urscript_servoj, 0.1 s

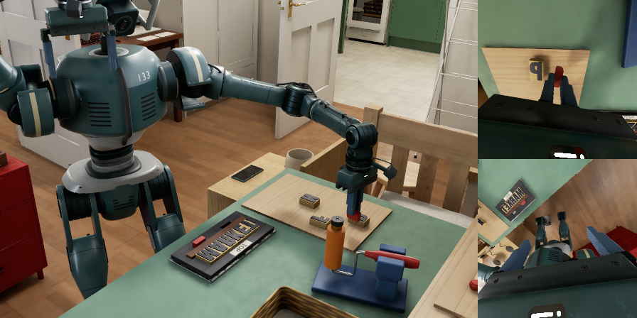R joints 158 29 -112 91 -32 105 -121, 318 -126 1328, 0 0 -100, 0 -100 0, 110. L joints 64 62 -60 72 76 -91 19, 502 483 919, 2 0 -100, 22 -98 0, 13. Torso joints 408. Base. Camera 1369 -326 1627, -79 42 -44, 47 88 1
servoj([2.7623, 0.5081, -1.9466, 1.5922, -0.5577, 1.8402, -2.1177]) # right
rq_move(0) # right
servoj([1.1159, 1.0836, -1.0544, 1.2493, 1.3338, -1.5915, 0.3257]) # left
rq_move(225) # left
set_torso([0.408])
set_base([0.000, 0.000, 0.0000])

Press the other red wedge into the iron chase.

servoj([2.7620, 0.5106, -1.9472, 1.5982, -0.5587, 1.8363, -2.1164]) # right
servoj([1.1080, 1.1558, -1.0698, 1.4954, 1.3781, -1.6128, 0.2948]) # left
rq_move(255) # left
set_torso([0.409])
set_base([0.000, 0.000, 0.0001])
